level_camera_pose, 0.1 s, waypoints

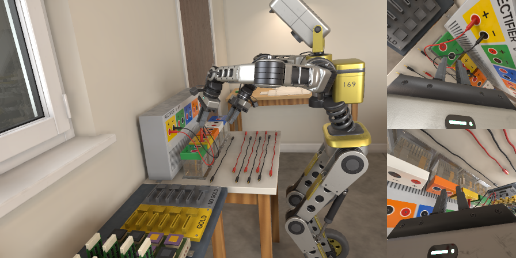R 133 415 1473, -59 80 -13, 48 21 -85, 22. L -8 337 1223, -41 90 18, -25 -30 92, 22. Base. Camera 579, -3 29 96, 99 11 0
R533604618441580487548521415022 L498584556459590518475470592022 B500500500

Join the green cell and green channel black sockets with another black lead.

R539606627460592495564524427022 L505589553460592501452478585022
